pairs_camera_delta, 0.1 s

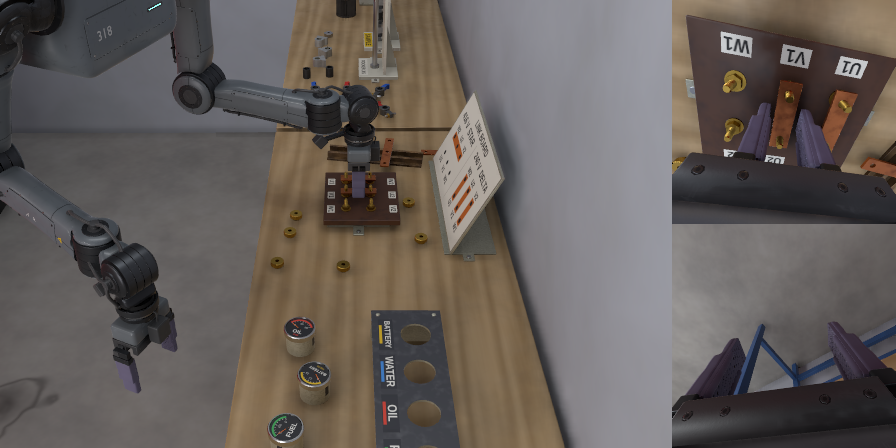R -319 241 1274, 1 81 59, 43 -54 73, 94. L 51 -84 1690, 1 81 59, 2 -59 81, 31. Base. Camera 1775, -1 -81 -59

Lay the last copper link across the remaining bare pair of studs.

L: position x=+1 y=-8 z=-4 rotation rx=-0.1 ry=+0.3 rz=-0.4 | base forward=+0 left=+0 turn_left=+0.0
